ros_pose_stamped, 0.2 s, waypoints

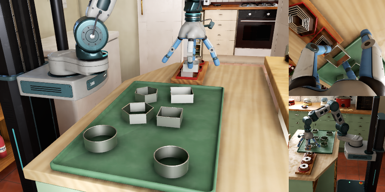R 537 150 103, 1 0 -100, 4 -100 0, 55, tips 0 -36 157, 99 0 155, 0 38 158, -109 0 150. Base. Camera 673 -891 383, -29 88 -38, 95 30 -3
pose: {position: {x: 0.5365, y: 0.1496, z: 0.1029}, orientation: {x: 1.000, y: 0.021, z: 0.003, w: 0.002}}
gripper: {position: 0.0550}
thumb: {thumb_x: 0.0000, thumb_y: -0.0360, thumb_z: 0.1573}
index: {index_x: 0.0989, index_y: 0.0000, index_z: 0.1554}
middle: {middle_x: 0.0000, middle_y: 0.0380, middle_z: 0.1576}
ring: {ring_x: -0.1091, ring_y: 0.0000, ring_z: 0.1502}
base: {forward: 0.0000, left: 0.0000, turn_left: 0.000}

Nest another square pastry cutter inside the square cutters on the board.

pose: {position: {x: 0.5223, y: 0.1870, z: 0.1007}, orientation: {x: 1.000, y: 0.008, z: 0.001, w: -0.002}}
gripper: {position: 0.0405}
thumb: {thumb_x: 0.0000, thumb_y: -0.0274, thumb_z: 0.1545}
index: {index_x: 0.0984, index_y: 0.0000, index_z: 0.1557}
middle: {middle_x: 0.0000, middle_y: 0.0251, middle_z: 0.1540}
ring: {ring_x: -0.1097, ring_y: 0.0000, ring_z: 0.1502}
base: {forward: 0.0001, left: 0.0000, turn_left: 0.000}
